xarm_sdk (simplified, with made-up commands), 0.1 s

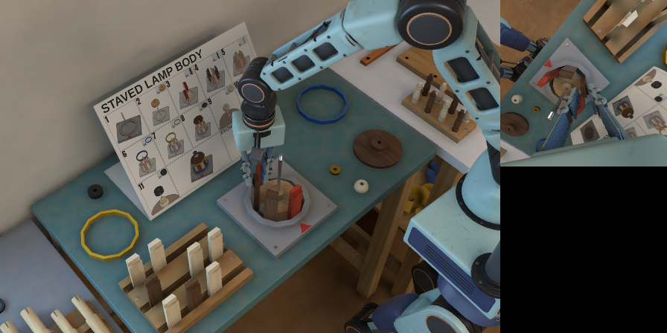R 410 289 938, 0 1 -100, 44 90 0, 24. Base. Camera -230 828 2028, 48 -39 -78, -62 -78 1
arm.set_servo_cartesian([409.7, 288.5, 938.0, 179.8, -0.3, 154.0])
arm.set_gripper_position(149)
base.move(0.0, 0.0, 0.0)

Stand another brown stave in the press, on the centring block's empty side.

arm.set_servo_cartesian([409.6, 289.9, 947.0, 179.8, -0.3, 153.5])
